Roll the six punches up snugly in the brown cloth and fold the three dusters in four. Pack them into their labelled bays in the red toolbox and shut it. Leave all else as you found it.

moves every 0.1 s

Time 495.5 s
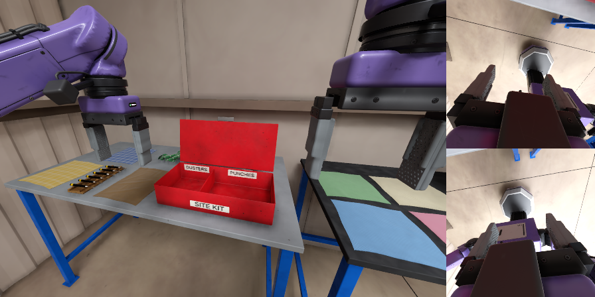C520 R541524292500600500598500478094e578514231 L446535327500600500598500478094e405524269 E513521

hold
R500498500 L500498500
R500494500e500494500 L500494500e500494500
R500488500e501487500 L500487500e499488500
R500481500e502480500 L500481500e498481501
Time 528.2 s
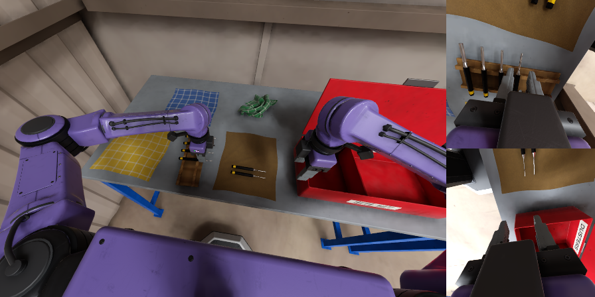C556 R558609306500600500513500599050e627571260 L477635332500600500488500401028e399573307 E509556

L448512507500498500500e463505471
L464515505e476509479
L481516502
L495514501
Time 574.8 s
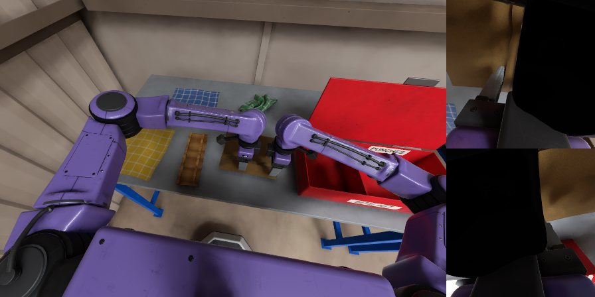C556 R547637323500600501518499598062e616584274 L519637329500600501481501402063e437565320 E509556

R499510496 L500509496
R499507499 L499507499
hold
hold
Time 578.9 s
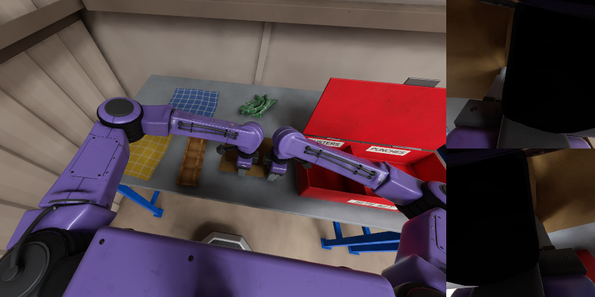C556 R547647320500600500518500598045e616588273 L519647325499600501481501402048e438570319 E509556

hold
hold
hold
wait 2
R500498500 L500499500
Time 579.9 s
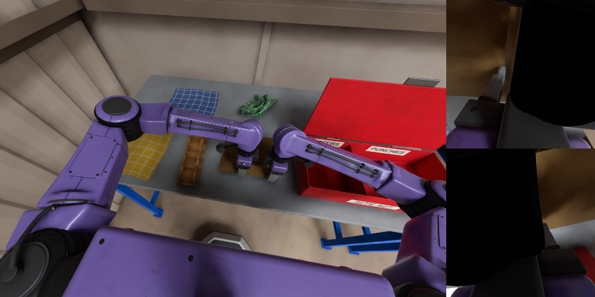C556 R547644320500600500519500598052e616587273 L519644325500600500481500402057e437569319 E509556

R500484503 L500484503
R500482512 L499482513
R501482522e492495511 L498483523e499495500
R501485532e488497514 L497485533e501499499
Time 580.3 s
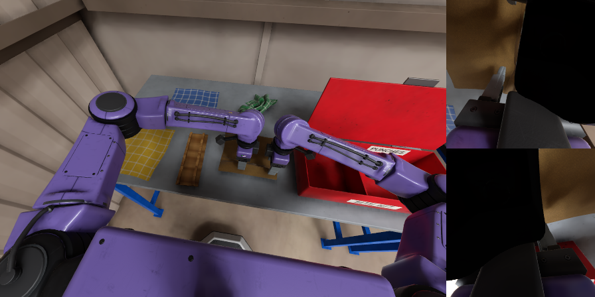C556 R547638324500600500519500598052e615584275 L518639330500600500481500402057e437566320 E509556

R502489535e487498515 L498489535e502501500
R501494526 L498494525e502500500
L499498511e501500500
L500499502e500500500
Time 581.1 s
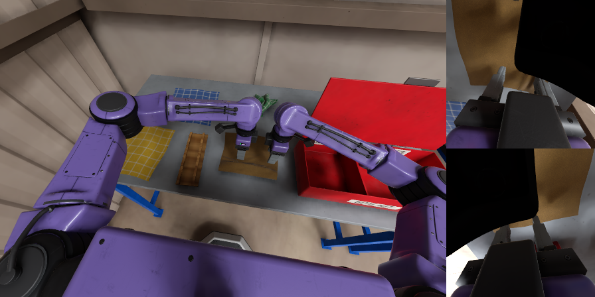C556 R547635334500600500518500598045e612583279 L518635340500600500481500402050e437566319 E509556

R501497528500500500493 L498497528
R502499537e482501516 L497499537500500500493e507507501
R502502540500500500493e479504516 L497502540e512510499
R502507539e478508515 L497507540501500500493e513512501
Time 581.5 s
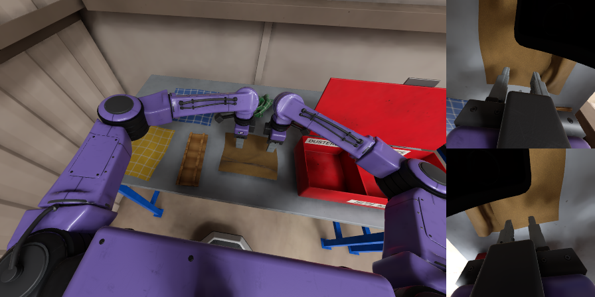C556 R548635345500600499518501598031e606583284 L517635351500600499481499402043e440568319 E509556

R502509538501500500497 L497509539e515511500
R502513536 L498513537501500500493
R502515534 L498515536
R501517528 L498517529
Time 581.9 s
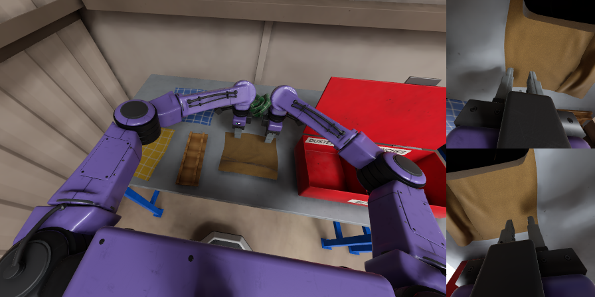C556 R548639359500600499518501598028e597585290 L516639365500600500481500402029e447571319 E509556

R501518520 L499519520
R501517510 L500517510
R501514504 L500514504
R500510500 L500510501
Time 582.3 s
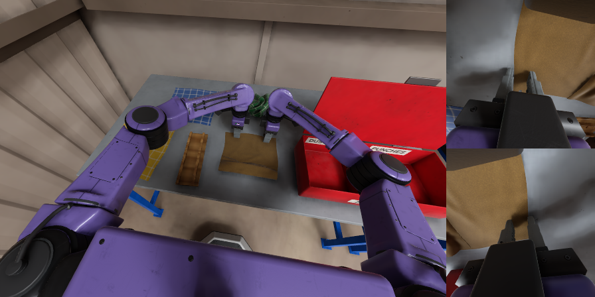C556 R549646364500600500518500598028e592587292 L516645370500600500481500402029e451575318 E509556

R500508500 L500508500
R499506500 L500506500
R500504500
L500502500500500500497
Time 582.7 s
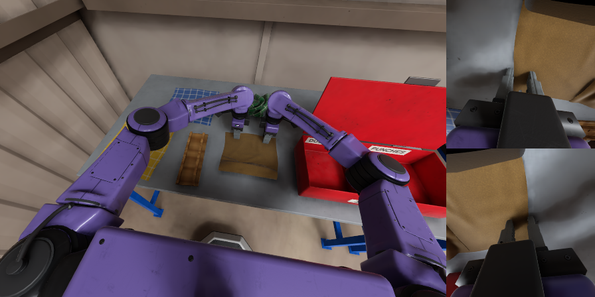C556 R549647364500600500518500598028e592588292 L516647371500600500481500402029e452576318 E509556

L500502500500500500496
hold
L500502500500500500503
hold
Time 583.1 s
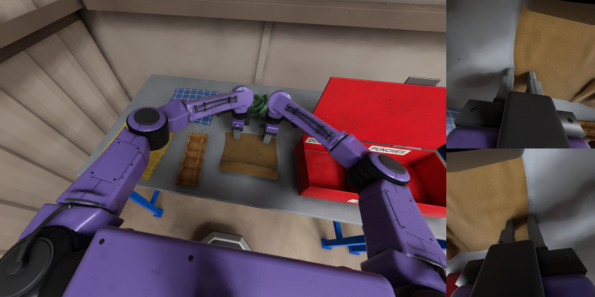C556 R549647364500600500518500598028e592588292 L516647371500600500481500402028e452576318 E509556

hold
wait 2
R500502498500500500497 L500502499500500500497
R500502497 L499502498
R499502496499500500497 L499502496500499500497
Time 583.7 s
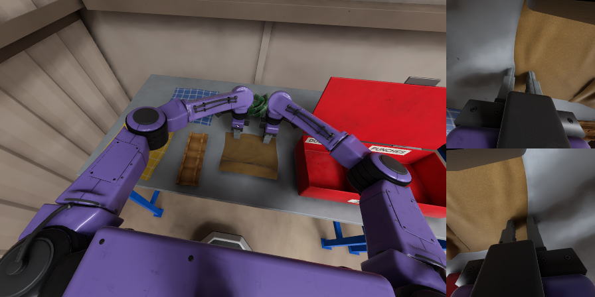C556 R549647363500600501518499598023e593588292 L515647370500600500481501402023e451576319 E509556

R499502496 L499502496e495504500
R499502496499500500497e500504498 L499502496499500500497
R500502496e502504497 L499502496
R500502495500500500497 L499502496500500501497
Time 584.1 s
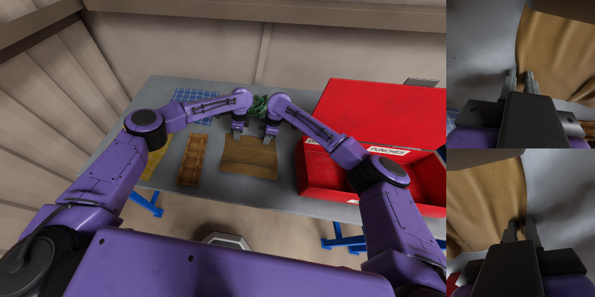C556 R548648362500600500518500598017e593589291 L515648369500600500482500402017e450578319 E509556

R500502495 L499502496
R500502497500500500497 L499502497500500500497
hold
R500502500499500500497 L500502500500500500497
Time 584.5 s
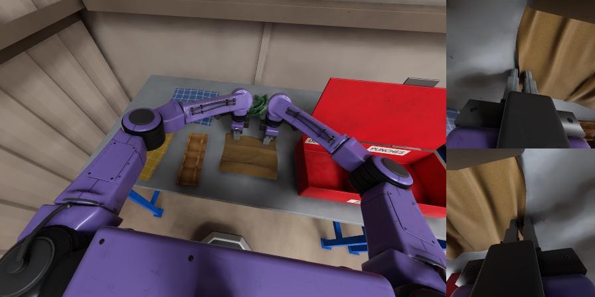C556 R548648361500600501518499598011e594590291 L515648368500600500482500402010e448577319 E509556

hold
R500502500499500500497 L500502501500500501497
hold
R500502500500500500497 L499502500500500500497
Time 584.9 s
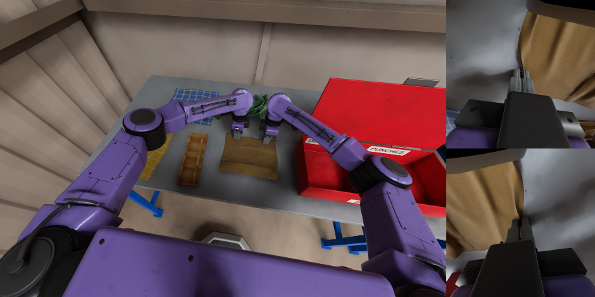C556 R548648361500600500518500598002e594589291 L515648368500600500482500402003e449577319 E509556

hold
hold
hold
hold
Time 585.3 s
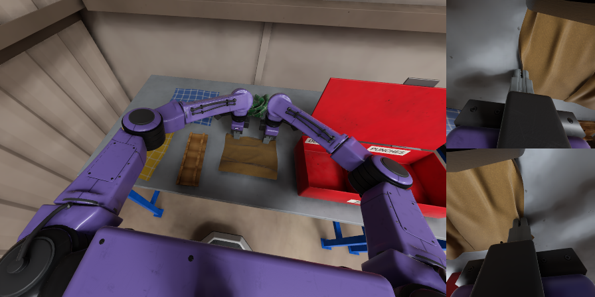C556 R548648361500600500518500598002e594589291 L515648368500600500482500402003e448577319 E509556

R500501500500500500497 L500500500500500500504
R500499499 L500498500
R500495498 L499495499501500500500
R500491497501500500504 L499491497
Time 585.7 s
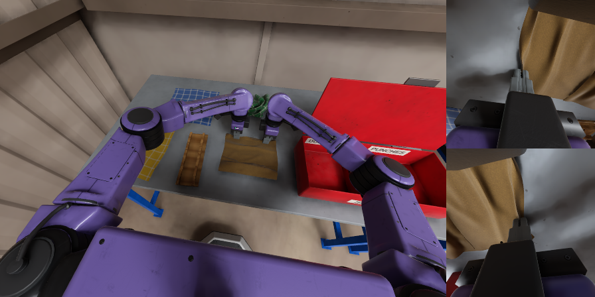C556 R548647360500600500518500598002e595589290 L515647367500600501482501402003e448577318 E509556

R499487495502500499500 L499486494502500500500
R498484492503500499500 L498484491503500500500
R498483489504500499500 L497482489504500499500
R498482487504500499500e514495492 L497481487504500499500
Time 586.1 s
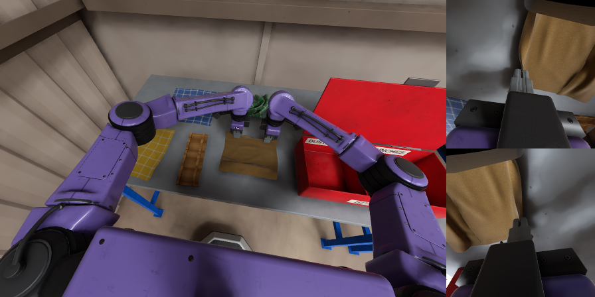C556 R548641357501600505518495598002e598586289 L514641364501600505482505402003e443572319 E509556

R497480484505500499500e516496490 L497480484505500499500
R496479481506500499500 L496480480506500499500
R496480478506500499500 L495481478506500499500
R495482476506500499500 L495482476506500499500e479488498
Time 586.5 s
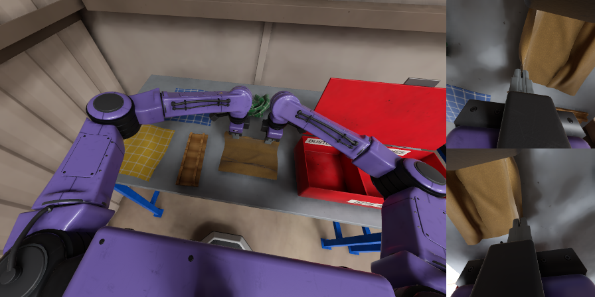C556 R546634350502599513518487597002e604584285 L513634357503599513482513403003e435566319 E509556

R495485474505500499500 L495484475505500499500
R495487473505500499500 L496486473505501499500
R495488473504500499500e511494491 L495488473504500499500
R495490472504500499500e510496491 L495490472504500500500
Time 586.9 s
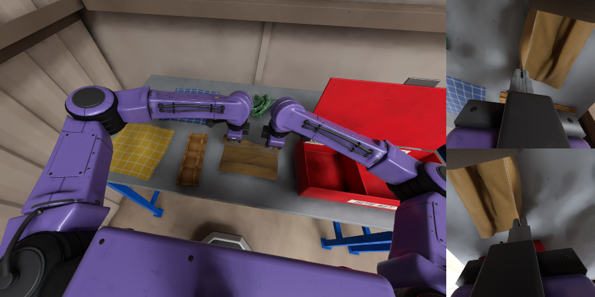C556 R544629341503598520518480596002e610581281 L511629347504598520482520404003e429562318 E509556

R494491471503500499500e510496491 L494491471504500500500
R495493471503500499500e510495491 L494493471503500500500
R494494471e508495493 L494494471502500500500
R495496471e506496494 L494497471
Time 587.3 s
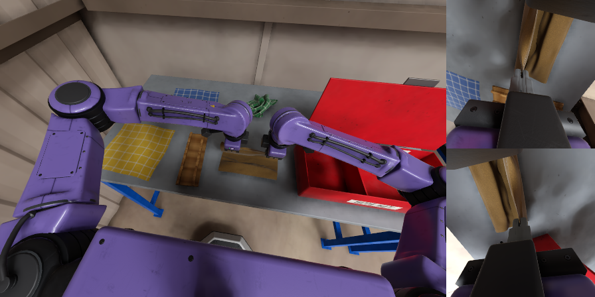C556 R542626330504597524518476595002e614580278 L509626336504597524482524405003e425558317 E509556

R495499472 L495499472
R495501473498500500500 L495501473498500500500
R495503473497500500500 L495502474497500501500e497498499
R495503473496500501500 L495503474496500501500e497501500
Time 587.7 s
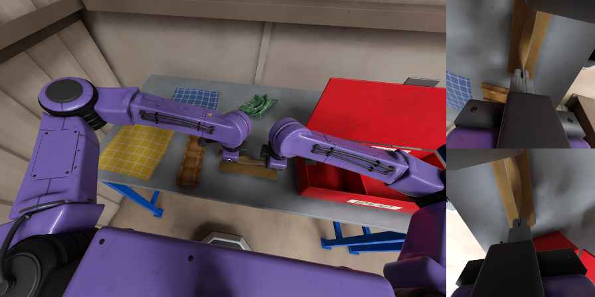C556 R541626320504597522518478596002e616578276 L507626326504597522482522404003e423555316 E509556

R495503474495500501500 L495504474495500501500
R495504475494500501500 L495504475495500501500
R496506478495500501500e501503498 L496506477495500501500
R496507480495500501500 L496507480495500501500
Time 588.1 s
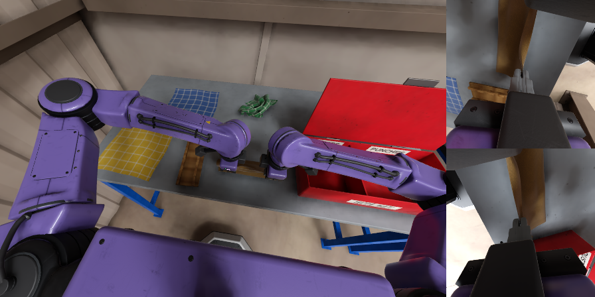C556 R539628311503599516518484597002e617578275 L505628317503599516482516403003e422556316 E509556

R496508482495500501500 L497509482495500501500
R497509484495500501500 L497509484495500501500
R497511485495500501500 L497511485494500501500
R497512485495500501500 L497512485494500501500
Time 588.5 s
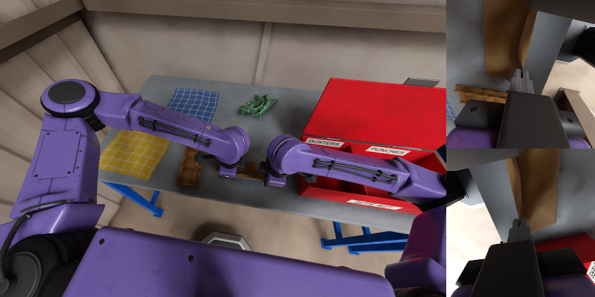C556 R538632305502600510518490598002e617579274 L504632311502600509482509402003e422557316 E509556

R498512487495500501500 L498512487495500501500
R498512490495500501500 L498511489496500501500e500511502
R499511492495500501500 L498511492496500501500e499511502
R499511493496500501500e499510498 L498511493496500501500
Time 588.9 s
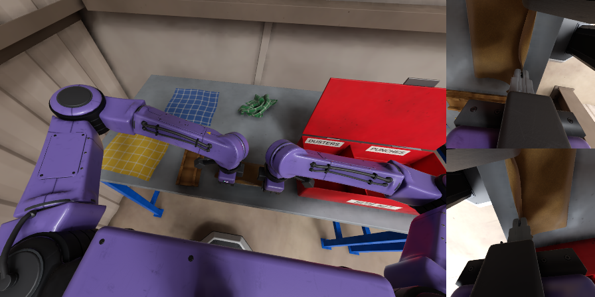C556 R537636301501600504518496598002e617581274 L504636308501600504482504402003e423560317 E509556

R499509494497500500500 L499510495497500501500
R499508496497500500500 L499508496497500500500
R499505498 L500505498498500500500
R499504499 L499503499
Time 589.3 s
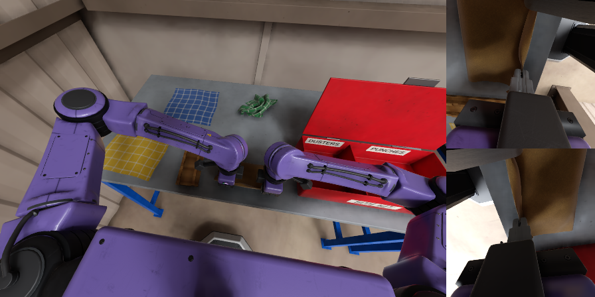C556 R537639300500600500518500598002e616584274 L503639306500600500482500402003e423562317 E509556

L500502499
hold
L500500500
hold
hold
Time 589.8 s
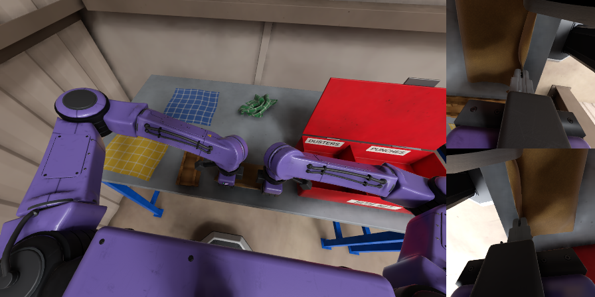C556 R537639300500600500518500598002e616584274 L503639306500600500482500402003e423562317 E509556

hold
R500501499 L500500500
L500501499
R500503499 L500503499
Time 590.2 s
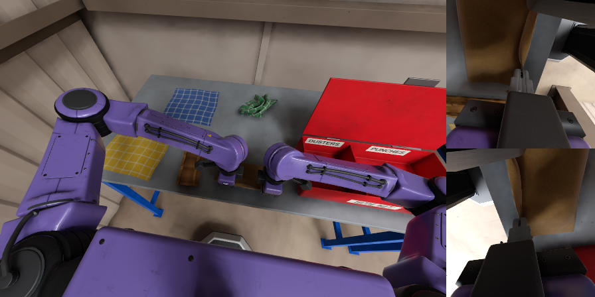C556 R537639299500600500518500598002e616584274 L503639306500600500482500402003e423562317 E509556

R500504500 L500505499
R500507500 L500507500
R500508500 L500508500
R500509499 L500509500
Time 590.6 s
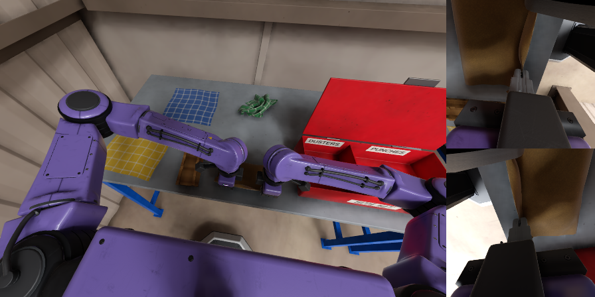C556 R537641299500600500518500598002e616585273 L503641306500600500482500402003e423563317 E509556

R500509500 L500509500
R500508500 L500508500
R500507501 L500507500
hold
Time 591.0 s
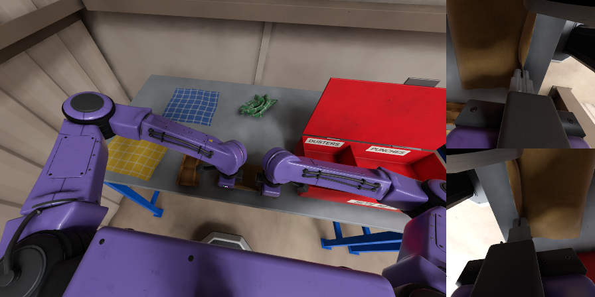C556 R537644300500600500518500598002e616587273 L503645306500600500482500402003e424565318 E509556

R500503500 L500503500
hold
hold
hold
R500500500500500500514 L500500500500500500513
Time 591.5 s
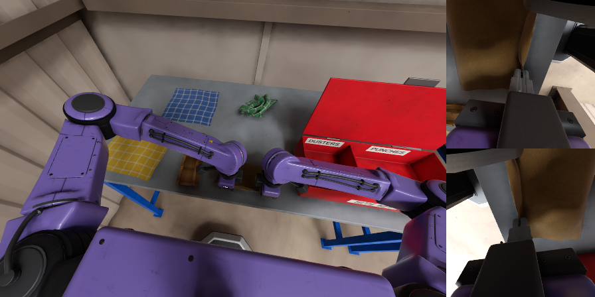C556 R537645300500600500518500598002e616587273 L503645306500600500482500402003e424565318 E509556

hold
hold
hold
hold
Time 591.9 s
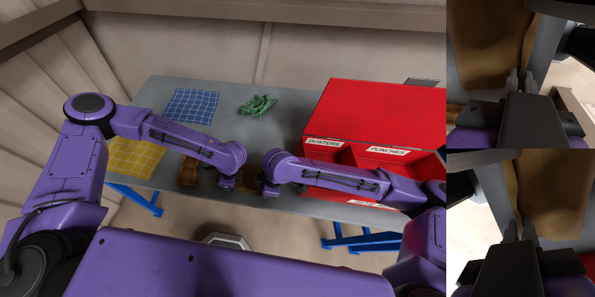C556 R537645300500600500518500598016e616587273 L503645306500600500482500402016e424565318 E509556

hold
R500499499 L500499499
R500498497499500500500 L499498498499500500500
R499496495498500501500 L499496495498500500500
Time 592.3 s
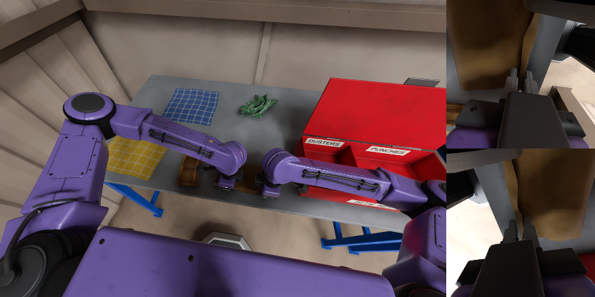C556 R537645299500600500518500598016e616587273 L503645306500600500482500402016e424565318 E509556

R498494493497500501500 L498494493497500501500
R498491493496500501500 L499490492496500501500
R499487493496500501500e500496501 L499487494496500501500e498497500
R500484496496500500500 L499485497496500501500
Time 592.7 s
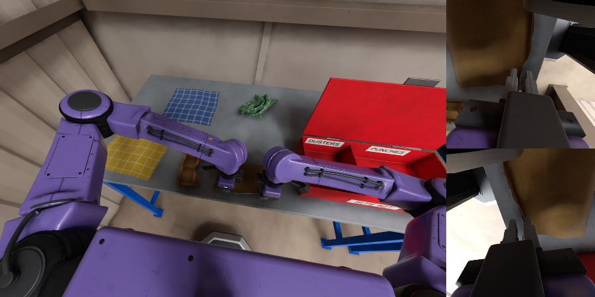C556 R536642297499600496518505598016e617585273 L503642303499600496482496402016e424564317 E509556

R500484499 L499484499
R500485504499500500500 L501484504
R501486508 L502486507
R502489509501500500500 L502490509501500500500
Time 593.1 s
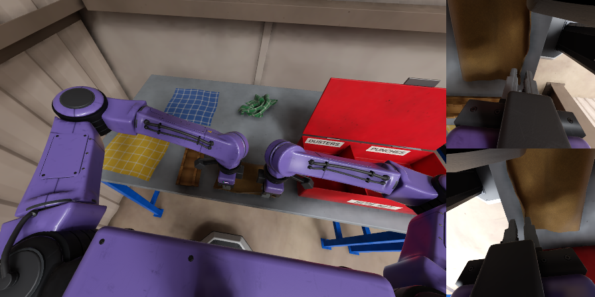C556 R536636298499600494518507598016e617582274 L503636304499600493482493402016e423561317 E509556

R502492509 L502493509
R501496507 L501496507
R501498505 L501497504
R500499502501500500500
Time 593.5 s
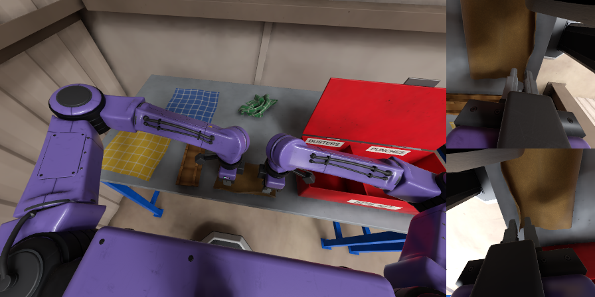C556 R537634300499600494518506598016e616581275 L503634307499600494482494402016e423560317 E509556

L500499501
hold
R500500500
hold
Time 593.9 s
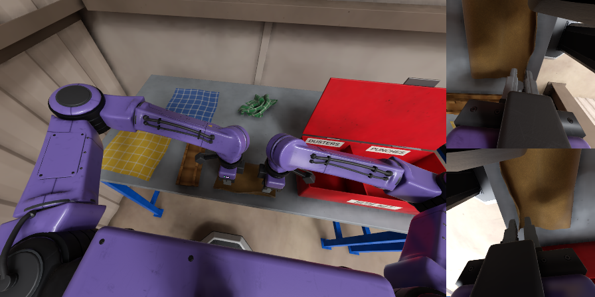C556 R537634301499600495518505598016e616580275 L503634307499600494482494402016e423559317 E509556

R501500500500500500540 L500500500501500500540
R502499500500500500540 L502500501501500499540
R504498501500500500537 L503499503501500499540
R508497502501500500500 L506499506501500500500
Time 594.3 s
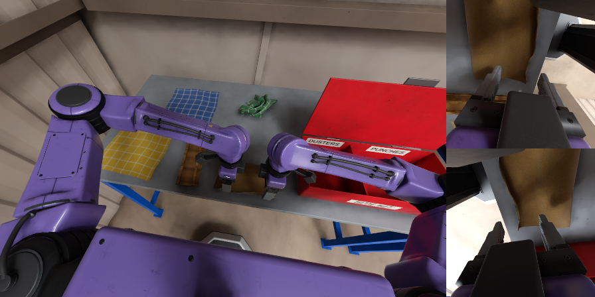C556 R538634301499600495518505598070e617580274 L504634308499600496482495402072e423559317 E509556

R512496503502500499500e507500490 L509499509502500500500e508501501
R517495505503500499500 L513499513e511504503
R521494507 L516498516503500499500
R525494509502500500500 L518499518
